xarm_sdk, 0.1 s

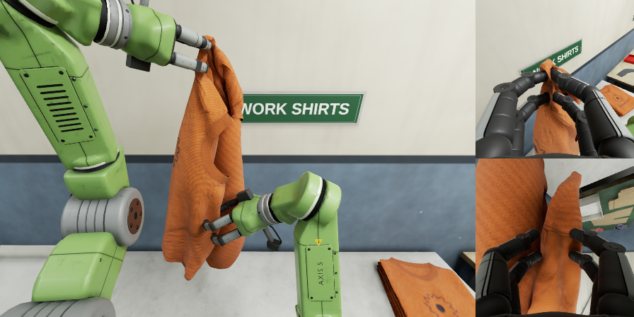R 541 46 485, 43 69 -59, -85 53 0, 42, tips 19 -29 147, 18 29 147, -18 29 146, -18 -28 147. L 580 66 851, 75 -60 -26, -65 -74 -17, 0, tips 20 0 146, 18 -16 145, -18 -13 145, -18 2 147. Base. Head 0 26. Camera 127 1 859, 90 0 -44, 0 -100 0
right.set_servo_cartesian([540.8, 45.7, 484.9, -180.0, 54.2, -121.8])
right.set_gripper_position(281)
right.move_thumb(18.8, -28.9, 146.9)
right.move_index(18.4, 28.8, 146.7)
right.move_middle(-18.4, 29.0, 146.4)
right.move_ring(-18.4, -28.4, 146.6)
left.set_servo_cartesian([579.5, 65.6, 850.5, -145.7, -71.9, -74.3])
left.set_gripper_position(0)
left.move_thumb(20.2, -0.5, 146.2)
left.move_index(18.4, -16.0, 145.0)
left.move_middle(-18.4, -13.1, 145.4)
left.move_ring(-18.4, 2.0, 146.7)
base.move(0.0, 0.0, 0.0)
head.move(0.0, 25.9)

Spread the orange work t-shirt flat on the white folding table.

right.set_servo_cartesian([541.2, 45.1, 484.2, -180.0, 54.2, -121.8])
right.set_gripper_position(396)
right.move_thumb(18.8, -38.9, 146.9)
right.move_index(18.4, 38.8, 146.7)
right.move_middle(-18.4, 39.0, 146.4)
right.move_ring(-18.4, -39.5, 146.6)
left.set_servo_cartesian([579.3, 65.5, 850.9, -145.4, -71.9, -74.7])
left.move_thumb(18.6, -30.8, 122.9)
left.move_index(18.4, 26.9, 118.0)
left.move_middle(-18.4, 29.9, 115.5)
left.move_ring(-18.4, -40.0, 110.7)
base.move(0.2, 0.0, 0.0)
